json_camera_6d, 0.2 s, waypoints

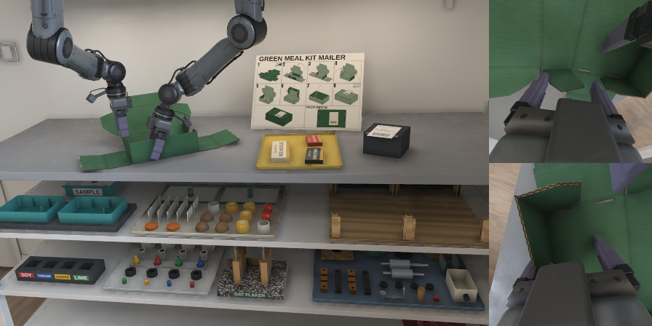R -317 -40 1566, -33 92 20, -36 -32 88, 89. L -433 -117 1617, 6 92 38, 39 33 -86, 84. Base. Camera 534, -6 -93 -36
{"right": {"position": [-0.317, -0.040, 1.566], "rotation": [-0.873, -0.214, -0.438, -0.360, -0.322, 0.876], "gripper": 0.089}, "left": {"position": [-0.433, -0.117, 1.617], "rotation": [0.921, -0.198, 0.336, 0.385, 0.330, -0.862], "gripper": 0.084}, "base": [0.000, 0.000, 0.000]}

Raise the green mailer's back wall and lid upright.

{"right": {"position": [-0.316, -0.034, 1.567], "rotation": [-0.872, -0.224, -0.436, -0.356, -0.323, 0.877], "gripper": 0.088}, "left": {"position": [-0.428, -0.115, 1.601], "rotation": [0.922, -0.197, 0.335, 0.383, 0.316, -0.868], "gripper": 0.083}, "base": [0.000, 0.000, 0.000]}
